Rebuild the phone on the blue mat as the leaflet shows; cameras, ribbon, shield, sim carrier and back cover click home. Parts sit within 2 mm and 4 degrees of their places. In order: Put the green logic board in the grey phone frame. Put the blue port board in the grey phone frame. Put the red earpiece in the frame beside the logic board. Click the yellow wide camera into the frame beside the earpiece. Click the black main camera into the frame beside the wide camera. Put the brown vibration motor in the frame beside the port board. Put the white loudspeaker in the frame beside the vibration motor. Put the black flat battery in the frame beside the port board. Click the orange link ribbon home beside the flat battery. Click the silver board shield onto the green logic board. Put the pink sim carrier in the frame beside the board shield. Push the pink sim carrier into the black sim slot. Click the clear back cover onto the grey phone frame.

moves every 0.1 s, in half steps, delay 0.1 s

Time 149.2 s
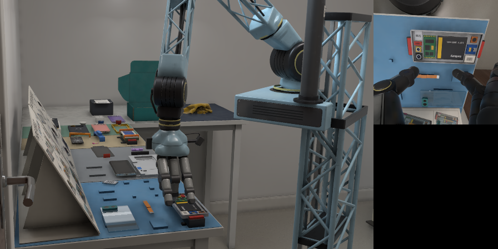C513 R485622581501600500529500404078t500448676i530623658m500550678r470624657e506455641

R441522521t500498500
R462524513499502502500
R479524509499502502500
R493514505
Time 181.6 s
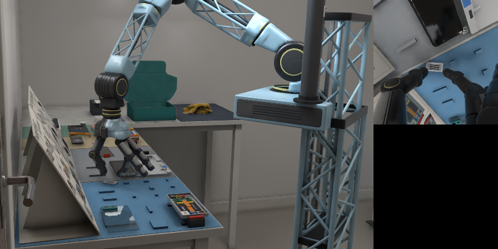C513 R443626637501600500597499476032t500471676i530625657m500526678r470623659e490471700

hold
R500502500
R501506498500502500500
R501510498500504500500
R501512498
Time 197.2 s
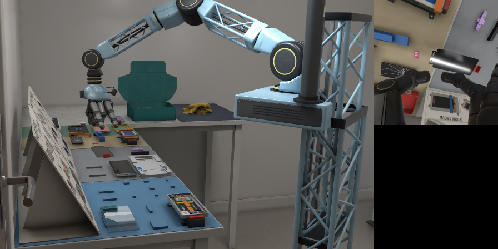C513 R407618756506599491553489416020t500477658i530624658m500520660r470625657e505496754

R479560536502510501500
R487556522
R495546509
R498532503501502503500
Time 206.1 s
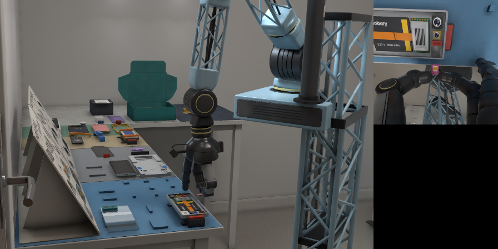C513 R518632599508600500472502596009t500481658i530595676m500514661r470594676e531449613

hold
hold
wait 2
R498498499
R493496496503500499500
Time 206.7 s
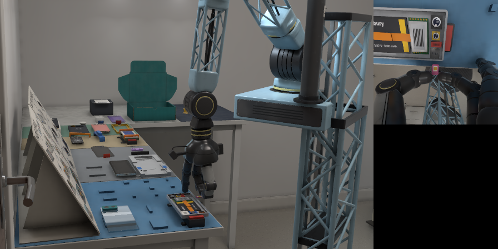C513 R518632599508600500472503596009t500481658i530595676m500514661r470594676e531449613

R490494494504500500500
R490496494
R492498498
R494498499
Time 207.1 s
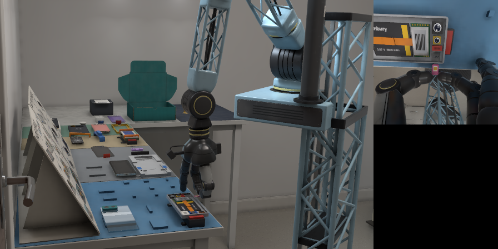C513 R516631598508600502472501596009t500481658i530595676m500514661r470594676e533449611

hold
R498500499
R497500501
Rt500508496m500487492
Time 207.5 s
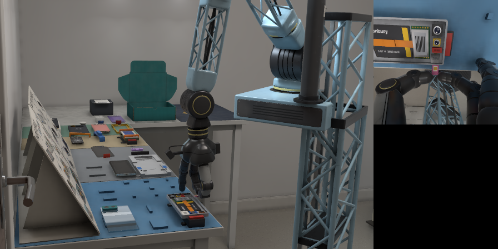C513 R515631598508600502472501596009t500481658i530595676m500514661r470594676e533449611

hold
R498500499
hold
R498502499
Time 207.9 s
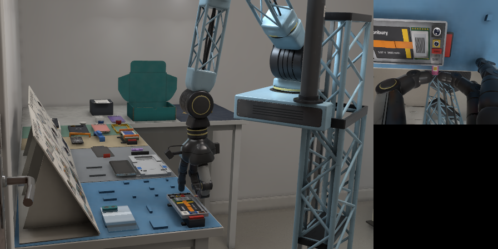C513 R515631597508600502472501596009t500481658i530595676m500514661r470594676e533449611

hold
R497502501
R500500500
hold
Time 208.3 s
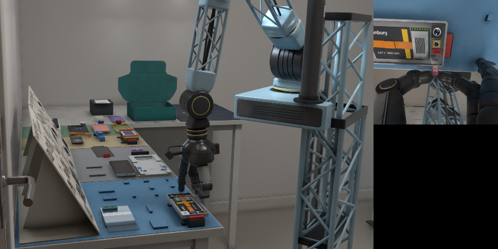C513 R515631597508600502472501596009t500481658i530595676m500514661r470594676e533449611

hold
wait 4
R503498502
R507498504
hold
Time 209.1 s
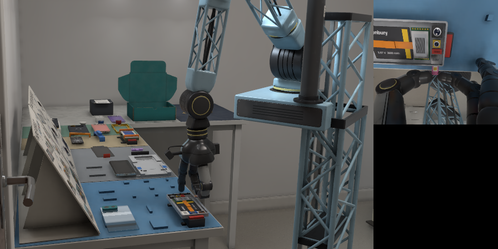C513 R515631598508600502472501596009t500481658i530595676m500514661r470594676e533449611

R503500502
hold
hold
R501498498
R501496498500502500500
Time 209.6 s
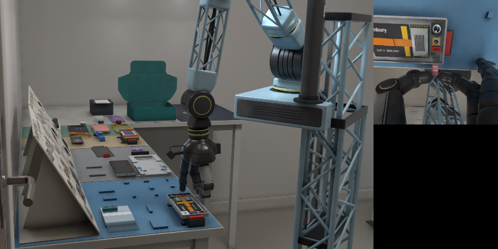C513 R516631598508600502472501596009t500481658i530595676m500514661r470594676e533449611

R499496497501502498500
R497498498
hold
R497500501
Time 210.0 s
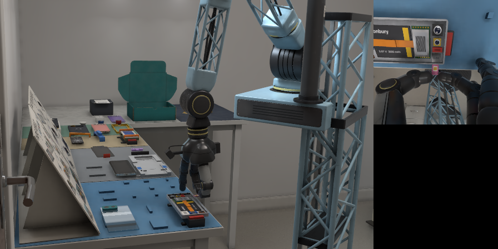C513 R515630597509600502473500596009t500481658i530595676m500514661r470594676e534449610

hold
R497500501
R497500501
hold
R498500499
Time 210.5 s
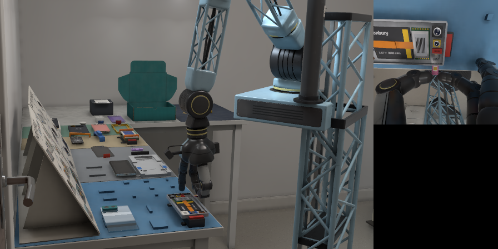C513 R515630597509600502473500596009t500481658i530595676m500514661r470594676e534449610

R498500499
hold
R497502501
hold
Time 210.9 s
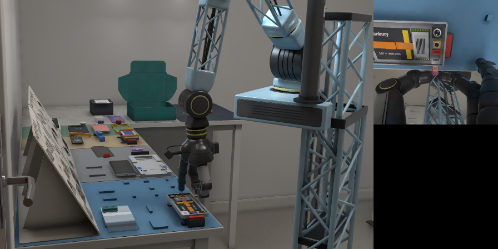C513 R515630597509600502473500596009t500481658i530595676m500514661r470594676e534449610

hold
R500500500
R498500499
hold
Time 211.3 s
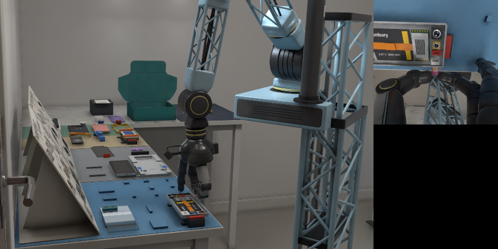C513 R514631597509600502473500596009t500481658i530595676m500514661r470594676e533449610

R497500498
hold
hold
hold
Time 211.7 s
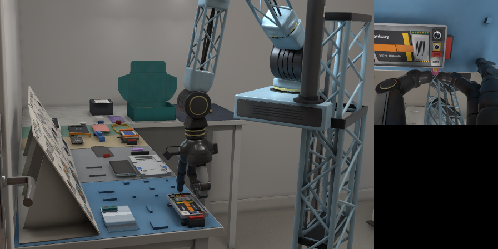C513 R514631597509600502473500596009t500481658i530595676m500514661r470594676e533450610

hold
R497500501
R496498500
R496500500
R494500499
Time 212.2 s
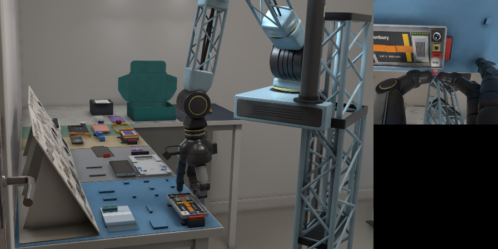C513 R513631597509600502473500596009t500481658i530595676m500514661r470594676e533450610

R494500499
R494498499
R494500499
hold
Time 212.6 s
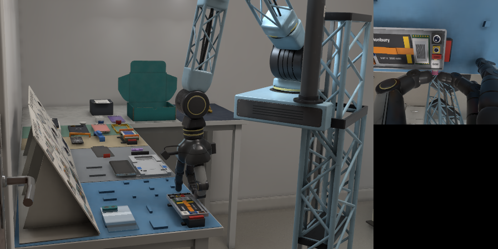C513 R512631596509600502473500596009t500481658i530595676m500514660r470594676e533450610

hold
hold
Rt500504498m500493497
Rt500500499m500499500
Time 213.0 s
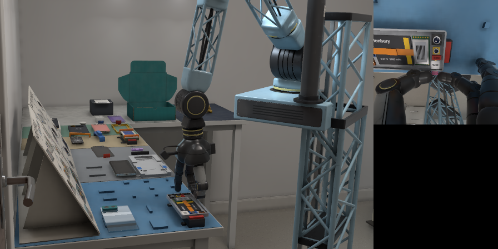C513 R512631596509600502473500596009t500481658i530595676m500514661r470594676e533450610

Rt500499500m500501500
hold
Rt500498500m500502500
Rm500502500
Rt500494500m500504500
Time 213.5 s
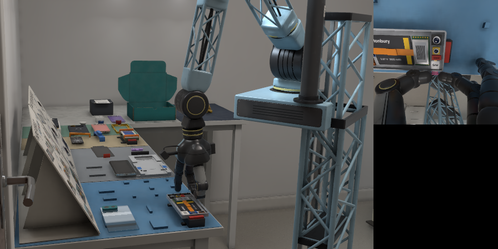C513 R512631596509600502473500596012t500480658i530595676m500515661r470594676e533450610

hold
Rt500494501
hold
hold
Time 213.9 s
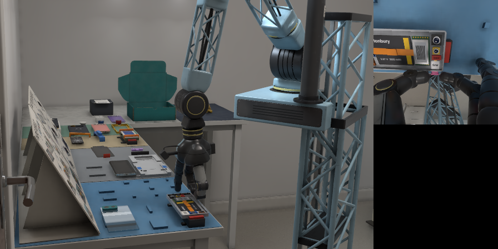C513 R512631596509600502473501596020t500474658i530595676m500518661r470594676e533450610

hold
R506500501
R518500506t500500501
R522504513500494504500t500501500i500505497m500501500r500506497
R514510520498484508500t500504500i500517491r500518491
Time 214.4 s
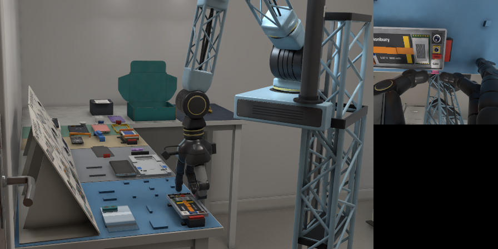C513 R514631598508600502472500596021t500474658i530596676m500519661r470595676e533449610

R500516523497476510500i500520489r500520489
R493518524496472511500t500503500i500518488r500518488
R492514518497478510500i500511491m500500499r500512491
R497506510499488506500i500505496r500510492
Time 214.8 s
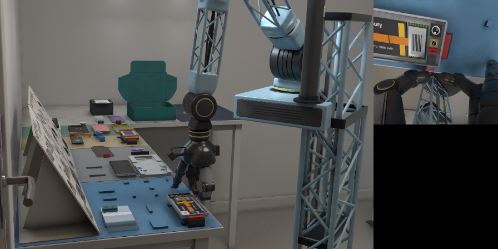C513 R514634601501600501457500590018t500477658i530616665m500519661r470616664e530451613

Rt500501500i500506495
Ri500504496
Ri500505496r500501499
Rr500501499
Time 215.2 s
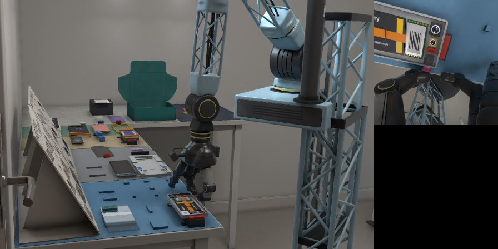C513 R513634602500600500454500589018t500478658i530617663m500519660r470624658e530451612

R498500499i500504497
R494500499i500505496
R492498498i500504496
R490498497
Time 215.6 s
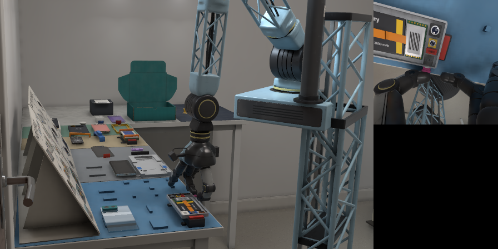C513 R513634602500600500454500589017t500478658i530622659m500519660r470625657e530451612

R489498496i500503497
R488500497i500503497
R486498496t500501499
R482498494
